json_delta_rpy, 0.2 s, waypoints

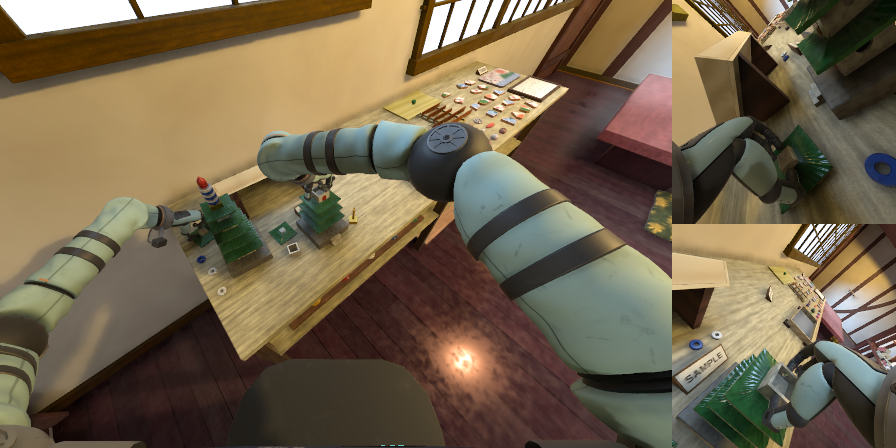R 569 44 157, 1 2 -100, 65 -76 -1, 21, tips 13 16 91, 14 61 92, 5 37 53. L 539 416 16, 0 0 -100, -81 59 0, 19, tips 14 -18 90, 14 -61 91, 5 -36 62. Base. Head 0 46. Camera 141 2 596, 60 0 -80, 0 -100 0

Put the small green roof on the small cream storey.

{"right": {"position": {"x": 0.2, "y": 0.4, "z": -0.1}, "grip": 0.07, "thumb": {"thumb_x": 0.0, "thumb_y": 3.5, "thumb_z": -1.1}, "index": {"index_x": 1.0, "index_y": -4.5, "index_z": -1.5}, "middle": {"middle_x": 0.0, "middle_y": 0.0, "middle_z": -0.1}}, "left": {"position": {"x": 0.1, "y": 0.0, "z": -0.5}, "grip": 0.22, "thumb": {"thumb_x": 0.5, "thumb_y": -2.4, "thumb_z": 0.0}, "index": {"index_x": 0.5, "index_y": 2.5, "index_z": 0.0}, "middle": {"middle_x": 0.0, "middle_y": 0.0, "middle_z": 0.1}}, "base": {"forward": 0.0, "left": 0.1, "turn_left": 0.0}}
